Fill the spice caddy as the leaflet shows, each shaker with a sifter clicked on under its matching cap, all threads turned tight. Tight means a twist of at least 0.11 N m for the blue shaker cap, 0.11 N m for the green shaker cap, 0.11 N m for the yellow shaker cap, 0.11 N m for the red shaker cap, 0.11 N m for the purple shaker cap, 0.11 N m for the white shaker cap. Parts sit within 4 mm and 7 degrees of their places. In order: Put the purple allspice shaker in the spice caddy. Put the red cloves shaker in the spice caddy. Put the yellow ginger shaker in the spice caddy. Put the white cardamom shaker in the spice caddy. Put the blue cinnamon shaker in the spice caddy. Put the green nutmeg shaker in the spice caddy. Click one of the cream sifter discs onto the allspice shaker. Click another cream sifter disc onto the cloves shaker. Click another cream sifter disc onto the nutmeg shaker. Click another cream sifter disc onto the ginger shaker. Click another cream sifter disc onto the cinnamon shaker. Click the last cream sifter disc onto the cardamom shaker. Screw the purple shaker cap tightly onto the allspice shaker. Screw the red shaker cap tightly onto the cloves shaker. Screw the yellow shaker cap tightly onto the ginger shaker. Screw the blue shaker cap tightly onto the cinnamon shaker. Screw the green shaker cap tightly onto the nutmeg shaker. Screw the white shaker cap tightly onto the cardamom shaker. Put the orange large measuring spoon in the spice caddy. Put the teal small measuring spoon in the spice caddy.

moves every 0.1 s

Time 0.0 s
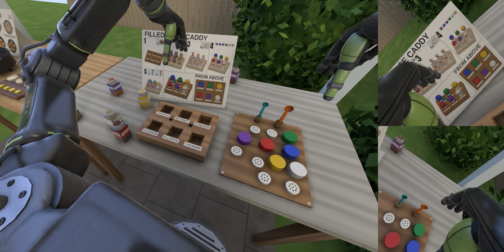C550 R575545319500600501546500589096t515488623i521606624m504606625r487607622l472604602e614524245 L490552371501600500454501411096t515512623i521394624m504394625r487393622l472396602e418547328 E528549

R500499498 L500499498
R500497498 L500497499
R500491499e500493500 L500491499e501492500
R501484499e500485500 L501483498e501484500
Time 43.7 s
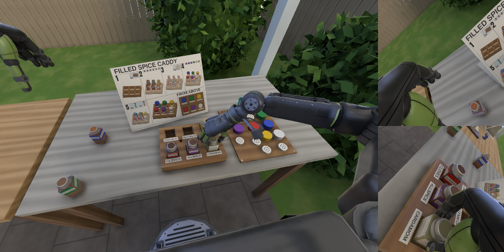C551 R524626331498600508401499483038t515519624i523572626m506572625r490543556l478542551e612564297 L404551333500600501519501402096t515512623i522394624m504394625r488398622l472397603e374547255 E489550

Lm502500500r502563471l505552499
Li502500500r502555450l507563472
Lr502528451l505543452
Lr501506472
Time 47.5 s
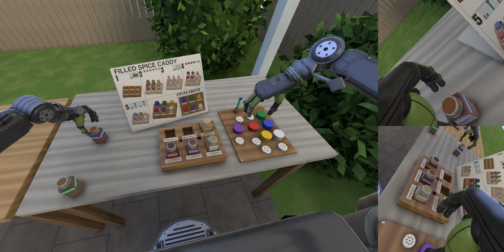C551 R563592340500600500400500498061t515509625i523584626m506585625r490541566l478539560e624555281 L396622347500600500505500400057t515489624i524416626m506418625r490460566l478461560e373571250 E489550

L501520499500501499500t500496500i500505500m500505500
L500518499t500496500i500505500m500505500
L500515499500500500500t500496500i500505500m500505500
L500508499t500496500i500505500m500505500
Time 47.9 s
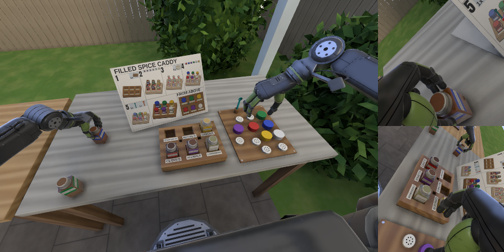C551 R563592340500600500400500498061t515509625i523584626m506585625r490541566l478539560e624555281 L396630347501600500505500400047t515484624i524422626m506423625r490460566l478461560e374574250 E489550

Lt500496500i500505500m500505500
Lt500501500i500505500m500505500
Li500506500m501500500
Lt500499500i500501500m500501500
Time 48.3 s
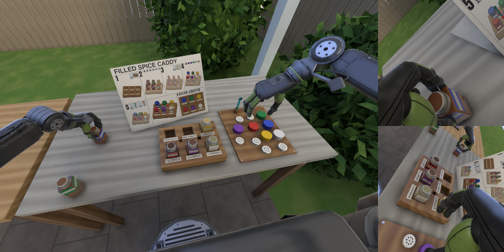C551 R563592340500600500400500498061t515509625i523584626m506585625r490541566l478539560e624555281 L397631347500600500505500400043t515485625i524427626m506427626r490460566l478461560e374575250 E489550

L500498498t501485498i500504499m500505498r500500499l501500499
L502490498t502473494i499509497m499511496r500500497l501500497
L507482499t503467491i498515496m499515495
L522478501500499500500t502469491r500500497
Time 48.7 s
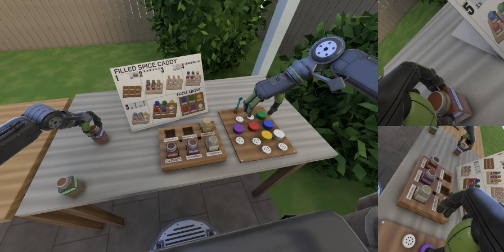C551 R563592340500600500400500498061t515509625i523584626m506585625r490541566l478539560e624555281 L398627347500600500505500400038t516481624i524427625m506427625r490460564l479461557e374574250 E489550

L538481501500498500500t502469491i498517496m500517495r500500497l501499497
R501499499 L548484501500498500500
L551487500500498500500r500500497e512502523
L551489501500497500500i499516496r500500497l500500498e514501526
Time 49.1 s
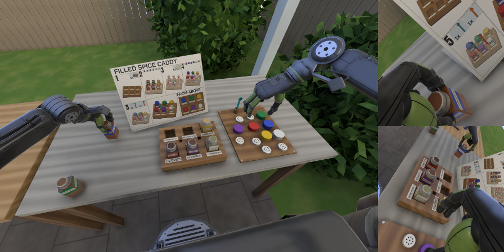C551 R563592340500600500400500498061t515509625i523584626m506585625r490541566l478539560e624555281 L416621347501600500508500400038t515481624i523428625m506428625r490460561l479460555e377574257 E489550

L551490501500497500500
L551491500500498500500m499516494r500499497l500500498
L551491500500498500500
L551493500500497500500
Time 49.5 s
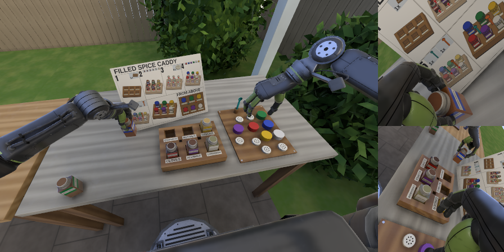C551 R563592340500600500400500498061t515509625i523584626m506585625r490541566l478539560e624555280 L438617348500600500512500401038t515481624i524428625m506428625r490459558l479460552e386576269 E489550

L551493500r500499499l500499499
L551493500500498500500
L550494500500497500500e535500530
L549495500500497500500r499499499l500499499e537499528
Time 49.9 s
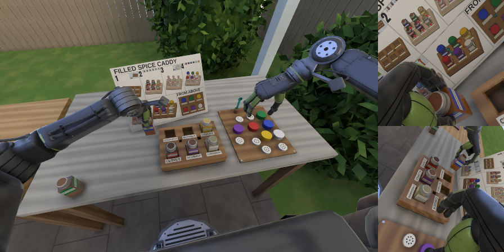C551 R563592340500600500400500498061t515509625i523584626m506585625r490541566l478539560e624555280 L461615349500600500516500401038t515481624i524428625m506428625r490458557l478459551e399578282 E489550

L547496500500498500500e537500524
L538498500
L527499500501499500500
L514500499
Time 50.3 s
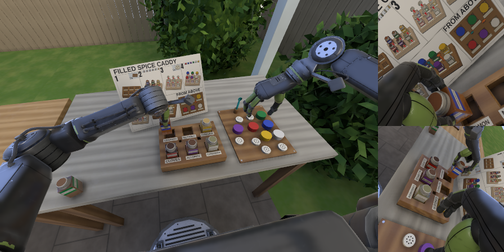C551 R563593340500600500400500498061t515509625i523584626m506585625r490541566l478539560e623555280 L477615349500600500518500402038t515481624i524428625m506428625r490458556l478458551e412578290 E489550

hold
hold
hold
hold
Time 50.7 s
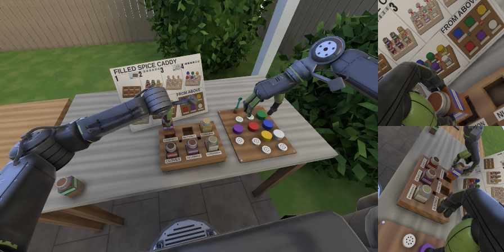C551 R563593340500600500400500498061t515509625i523584626m506585625r490541566l478539560e624555280 L478615349500600500518500402038t515481624i524428625m506428625r490458556l478458551e414579291 E489550

hold
L501502498499500500500
L502506497
L501510497499501501500
L500511499
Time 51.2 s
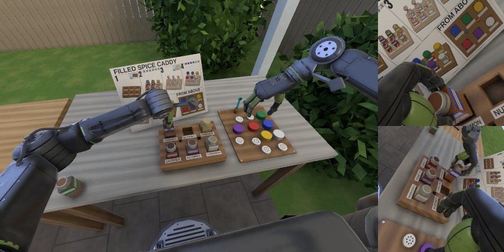C551 R563593340500600500400500498061t515509625i523584626m506585625r490541566l478539560e623555280 L479618349499600499518499402038t515481624i524428625m506428625r490458556l478458551e414580290 E489550

L499513499
L499515499
L499516499
L500513499
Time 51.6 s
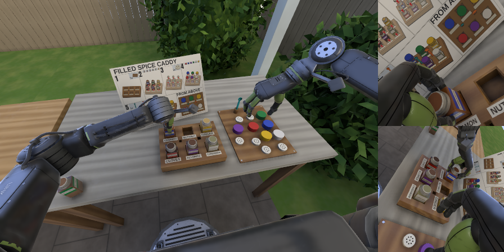C551 R563593340500600500400500498061t515509625i523584626m506585625r490541566l478539560e623555280 L479625349499600498517499402038t515481624i524428625m506428625r490458556l478458551e415583289 E489550

L499507498
hold
L499499499
hold
Lt501475494i499512498m500512496
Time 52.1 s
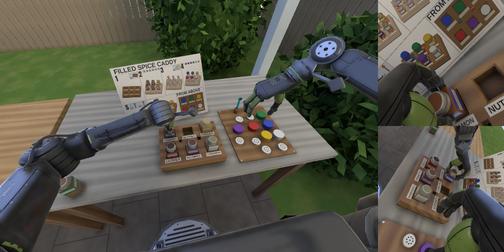C551 R563593340500600500400500498061t515509625i523584626m506585625r490541566l478539560e623555280 L479627349499600499517499402038t515481624i524428625m506428625r490458556l478458551e415585289 E489550

Lt500492499i500504499m500504499
L499497499t500501500i500499500m500499500
Lt500503500i500497500m500497500
L500497499t500504500i500495500m500495500
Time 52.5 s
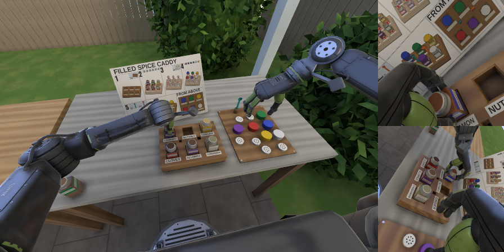C551 R563593340500600500400500498061t515509625i523584626m506585625r490541566l478539560e623555280 L479627349499600499517499402043t515484625i524426625m506426625r490458556l478458551e415585289 E489550

L500494499t500512500i500485500m500485500r500500503l500501504
L499490499t500510500i500488500m500488500r500501504l500501503
L499484499t500506500i500492500m500492500r500502507l501502506e500489505
L497479497r500500504l500501503
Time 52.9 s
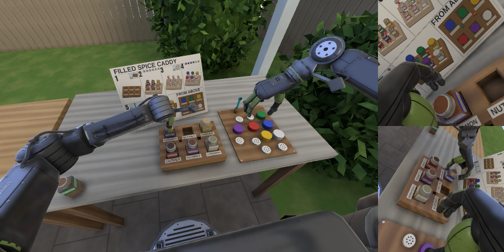C551 R563592340500600500400500498061t515509625i523584626m506585625r490541566l478539560e623554280 L479622349499600499517499402065t515494625i524413625m506413626r490459561l478460555e415582290 E489550

L487480490500504500500r500500504l500500503
L475484482500508500500r500500502l500500502
L463490475500512500500r500500502
L458493471500516500500r500500502
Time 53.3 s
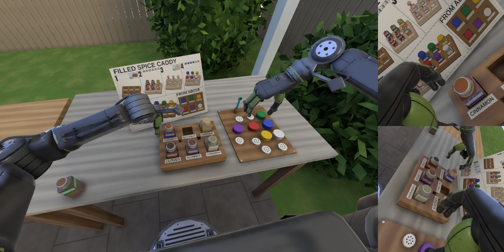C551 R563592340500600500400500498061t515509625i523584626m506585625r490541566l478539560e623555280 L467616341499600499504499400065t515493625i524413626m506413626r490459564l478460558e403579284 E489550

L456496469500519500500l501500501
L456497469499519499500r500501501e451489454
L456499469499518499500r500501501l501500501e456487450
L457499469500518499500e461485446
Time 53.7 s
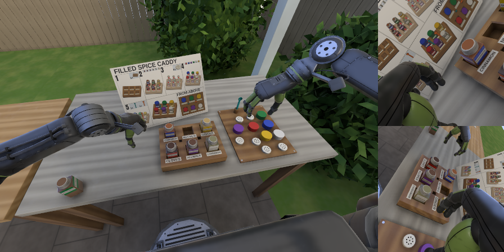C551 R563592340500600500400500498061t515509625i523584626m506585625r490541566l478539560e624555281 L449615328499600499476499403065t515493625i524413626m506413626r490460566l479460559e382575264 E489550

L457499469500519500500e466482444
L456499469500519500500
L456500469499519499500
L456501469499519499500
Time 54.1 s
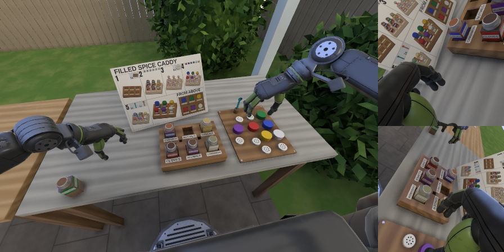C551 R563592341500600500400500498061t515509625i523584626m506585625r490541566l478539560e624555281 L431616315499600500450499413065t515493625i524413626m506413626r490460566l479461559e370567240 E489550

L456501470500518500500
L456501470500519500500
L457502469499519500500
L458502469500519499500
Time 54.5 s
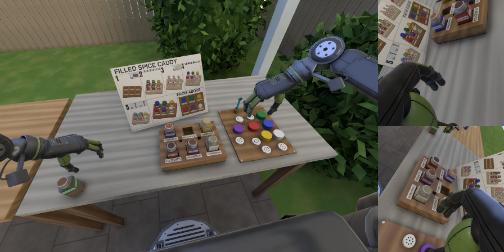C551 R563592341500600500400500498061t515509625i523584626m506585625r490541566l478539560e624555281 L412617302499600500429499430065t515493625i524413626m506413626r490460566l479461559e367559220 E489550

L459503469500519499500
L460503471500518499500
L468504477500514500500
L477504483500510500500
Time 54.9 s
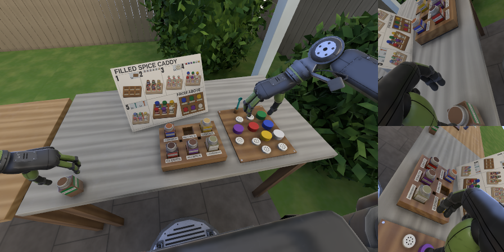C551 R563592341500600500400500498061t515509625i523584626m506585625r490541566l478539560e624555281 L397619292500600501415500447065t515493625i524413626m506413626r490460566l479460559e368554210 E489550

L488502490499506500500
hold
hold
hold
